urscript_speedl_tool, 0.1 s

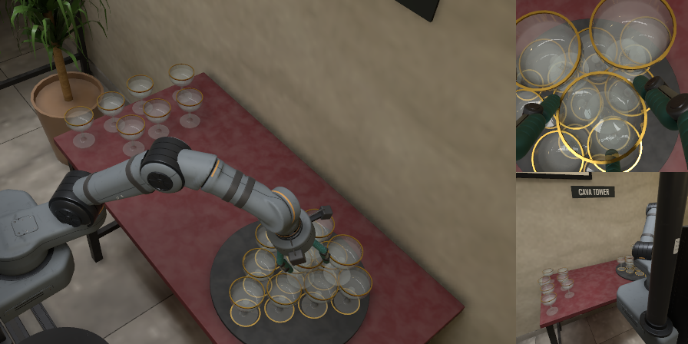R 208 1181 787, 33 91 26, 89 -22 -39, 90. Base. Camera 1416, 6 75 66, 100 -8 0

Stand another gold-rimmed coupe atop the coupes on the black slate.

speedl(in_tool([0.002, 0.002, -0.004, -0.01, -0.03, -0.01]), a=5)
rq_move(56)
set_base([0.000, 0.000, 0.00])
